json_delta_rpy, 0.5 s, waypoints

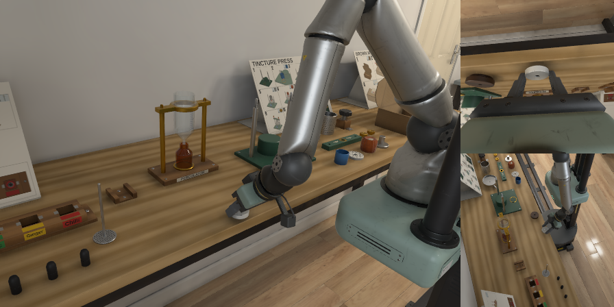R 290 359 875, 63 0 -78, 0 100 0, 48. Camera -243 859 1353, 69 -59 -42, -63 -77 6

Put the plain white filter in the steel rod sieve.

{"arm": {"position": {"x": 25.6, "y": 75.9, "z": 70.1}, "rotation": {"roll": 0.0, "pitch": 0.0, "yaw": 4.5}, "grip": 0.41}}
